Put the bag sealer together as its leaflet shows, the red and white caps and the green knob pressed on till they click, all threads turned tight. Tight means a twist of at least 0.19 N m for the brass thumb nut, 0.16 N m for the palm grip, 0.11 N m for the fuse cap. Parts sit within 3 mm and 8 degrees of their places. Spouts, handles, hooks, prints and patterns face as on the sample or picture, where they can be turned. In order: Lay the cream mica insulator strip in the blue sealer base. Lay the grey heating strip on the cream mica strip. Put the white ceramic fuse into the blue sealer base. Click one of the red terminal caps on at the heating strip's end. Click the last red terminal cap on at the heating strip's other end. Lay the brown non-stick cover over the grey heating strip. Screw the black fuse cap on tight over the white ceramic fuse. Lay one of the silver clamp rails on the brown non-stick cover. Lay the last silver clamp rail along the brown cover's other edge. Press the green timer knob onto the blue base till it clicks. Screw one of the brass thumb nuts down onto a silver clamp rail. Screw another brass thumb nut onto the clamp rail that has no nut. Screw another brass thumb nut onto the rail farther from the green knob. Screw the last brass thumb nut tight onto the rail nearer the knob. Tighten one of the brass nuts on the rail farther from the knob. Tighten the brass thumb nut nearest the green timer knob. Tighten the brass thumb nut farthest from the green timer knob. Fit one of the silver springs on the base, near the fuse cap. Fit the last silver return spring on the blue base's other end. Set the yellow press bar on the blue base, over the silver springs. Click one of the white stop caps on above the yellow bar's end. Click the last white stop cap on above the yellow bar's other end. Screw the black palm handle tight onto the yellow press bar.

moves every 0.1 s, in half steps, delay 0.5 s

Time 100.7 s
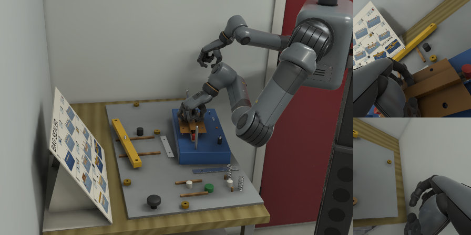C526 R542665717500600499406500535004t517532608i525561609m506544575r487540566e651640727 L520689629500600500596500528009t517472607i525437609m506455563r487458557e563652547

L500506500
L500508500
L500510500
L501510498
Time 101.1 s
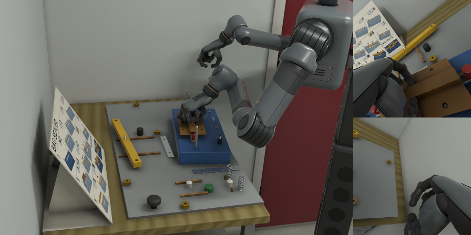C526 R542665717500600499406500535004t517532608i525561609m506544575r487540566e651640727 L520691629498600502596501529009t517472607i525437609m506455563r487458557e564652547

L501508498
L500508500
L500510500
hold
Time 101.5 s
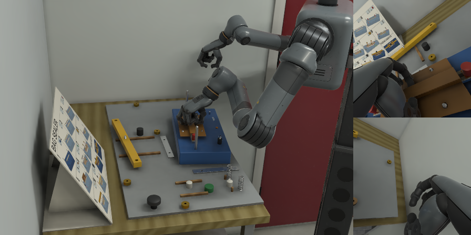C526 R542665717500600499406500535004t517532608i525561609m506544575r487540566e651640727 L520693629498600502596501529009t517472607i525437609m506455563r487458557e564653547

hold
L500500500
hold
Lt501498499i500504498
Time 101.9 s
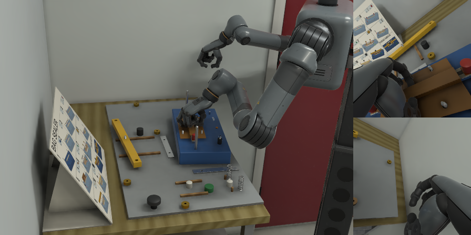C526 R542665717500600499406500535004t517532608i525561609m506544575r487540566e651640727 L520695629498600502596501529009t517472607i525437609m506455563r487458557e564653547

Lt500499500i500501500
Lt500501500i500499500
Lt500502500i500499500
Lt500502500i500498500
Lt500503500i500498500
Li500498500
Lt500501500i500498500m500501503r500501502
Li500498500m500501507r500501505
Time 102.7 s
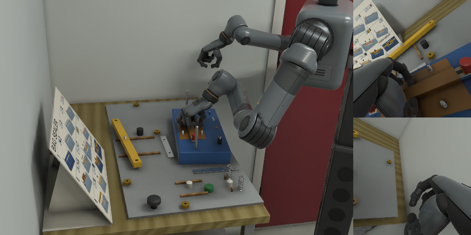C526 R542665717500600499406500535004t517532608i525561609m506544575r487540566e651640727 L520695629498600502596501529011t517473607i525436609m506455563r487458557e565653547

Lm500502507r500501505
L500498500m500500507r500501506
L500488500m500500505r500501505
L500474500e489496500
L500454500r500500502e487492501
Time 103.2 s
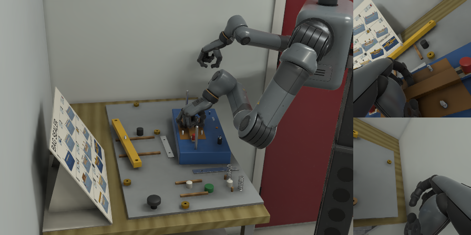C526 R542665717500600499406500535004t517532608i525561609m506544575r487540566e651640727 L520695629498600502596501529014t517475607i526434609m506456565r487458558e565653547

L500438500e487492505
L500442500e488494508
R500500500 L500456500
L500476500m500500501
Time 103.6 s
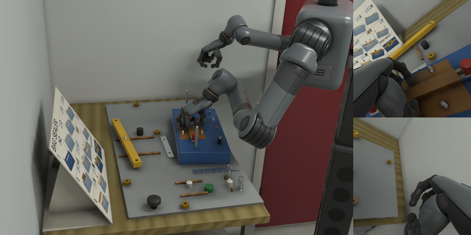C526 R542665717500600499406500535004t517532608i525561609m506544575r487540566e651640727 L520693629498600502596501529014t517475607i526433609m506457573r487460565e565653547

hold
hold
L500498500
R500490500e500492500 L500490500e498490499
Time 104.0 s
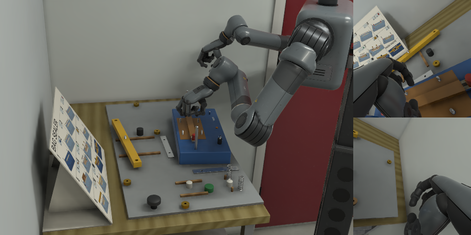C526 R542665717500600499406500535004t517532608i525561609m506544575r487540566e651640727 L520681629498600502596501529014t517475607i526433609m506457574r487460566e561651548

R500474500e500474500 L500474500e498474499
R500458500e500462500 L501460498e500462500
R501450498e497458501 L501452498e499458502
R501450498e497458501 L502450501e499460502
R500458500e500458500 L500456500e499460502
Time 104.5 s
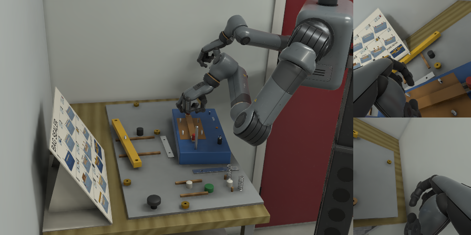C526 R542665717500600499406500535004t517532608i525561609m506544575r487540566e651640727 L520679629498600502596501529014t517475607i526433609m506457575r487460566e561651548

R499470502e503462497 L500470500e501460498
Re503476497 L500488500e503474497
hold
hold
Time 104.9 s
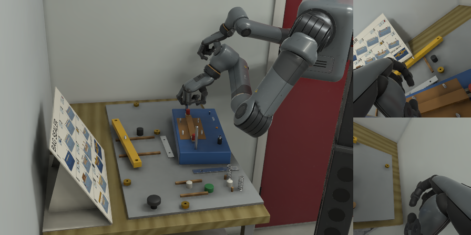C526 R542655716499600499406500535004t517532608i525561609m506544575r487540566e651633727 L520670629498600502596501529014t517475607i526433609m506457575r487460566e561644548

hold
hold
B500500501
B500500509
